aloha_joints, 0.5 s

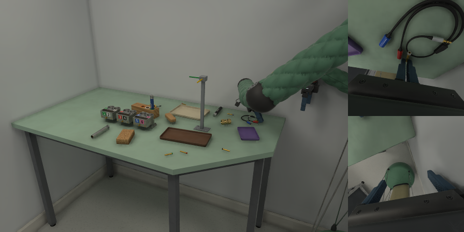R joints -19 4 -8 134 1 -114 9, 395 -204 121, 0 0 -100, 0 -100 0, 110. L joints 46 12 -80 77 75 -92 66, 592 -118 15, -50 -3 -87, 6 -100 0, 5. Torso joints 930. Base. Camera 158 1294 658, 54 -74 -40, -81 -59 -1
[0.797, 0.208, -1.394, 1.344, 1.310, -1.607, 1.155, 0.04, -0.340, 0.070, -0.131, 2.344, 0.023, -1.994, 0.157, 1.00, 0.930, 0.000, 0.000, 0.000]

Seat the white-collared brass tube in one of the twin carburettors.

[0.796, 0.214, -1.392, 1.364, 1.312, -1.614, 1.169, 0.04, -0.340, 0.070, -0.131, 2.344, 0.023, -1.994, 0.157, 1.00, 0.930, 0.000, 0.000, 0.000]
